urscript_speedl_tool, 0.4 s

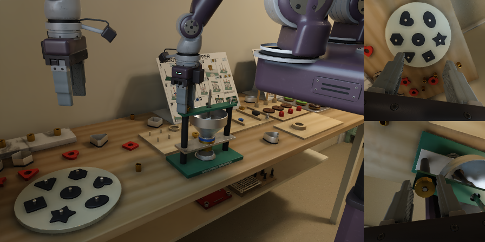R 21 273 769, 0 100 0, 48 0 88, 37. L -233 190 587, 0 100 0, -6 0 -100, 60. Base. Camera 480, 1 38 92, 100 -3 0

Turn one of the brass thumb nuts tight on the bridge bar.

speedl(in_tool([-0.001, -0.001, 0.000, 0.00, -0.01, -0.13]), a=5) # right
rq_move(185) # right
speedl(in_tool([0.000, 0.000, 0.000, 0.00, 0.00, 0.00]), a=5) # left
rq_move(92) # left
set_base([0.000, 0.000, 0.000])
